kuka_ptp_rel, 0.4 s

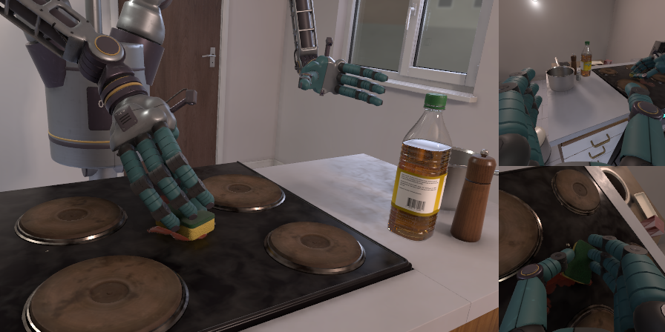R joints 29 69 39 97 38 -29 -41, 919 -54 42, 67 27 -69, 66 -64 40, 30, tips 0 -32 232, 37 26 235, 0 26 235, -37 31 235. L joints 68 43 5 109 89 74 -79, 623 567 201, 93 -36 -7, -36 -93 3, 202, tips 0 120 232, 37 -117 234, 0 -117 234, -37 -117 234. Torso joints 237. Camera 1601 -364 371, -80 51 -31, 52 85 6

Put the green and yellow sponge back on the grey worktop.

R: PTP_REL {A1 -1.18, A2 -0.71, A3 -2.25, A4 -3.78, A5 2.51, A6 4.14, A7 -1.56}
R: GRIP(28.1)
L: PTP_REL {A1 0.11, A2 -0.20, A3 -0.03, A4 0.27, A5 0.01, A6 0.10, A7 -0.16}
